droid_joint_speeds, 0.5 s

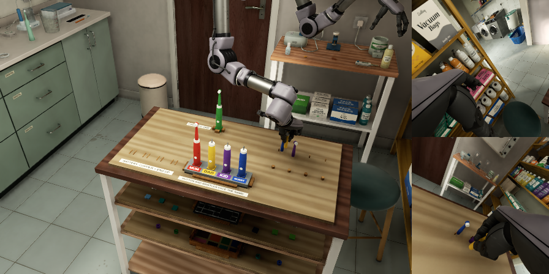R joints 6 12 82 53 -89 -92, 401 -240 125, 0 7 -100, 2 100 7, 0, tips 16 39 123, 21 52 124, 5 56 125, -12 43 55, -28 40 51. L joints 24 2 120 2 -107 1, 521 278 461, 0 0 -100, -100 0 0, 96, tips 15 12 123, 26 -105 124, 5 -106 125, -16 -106 122, -40 -102 103. Torso joints 781. Base. Camera 919 -1320 953, -54 61 -58, 75 66 0

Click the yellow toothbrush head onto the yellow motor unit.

[0.02, 0.00, -0.01, 0.00, 0.00, 0.00, 1.00, 0.000, 0.000, 0.000, 0.000, 0.000, 0.000, 0.000, 0.000, 0.000, 0.000, 0.000, 0.000, 0.000, 0.000, 0.000, 0.01, 0.00, -0.01, 0.00, 0.01, 0.00, 0.00, 0.000, 0.000, 0.000, 0.000, 0.000, 0.000, 0.000, 0.000, 0.000, 0.000, 0.000, 0.000, 0.000, 0.000, 0.000, 0.000, -0.205, 0.008, 0.000]
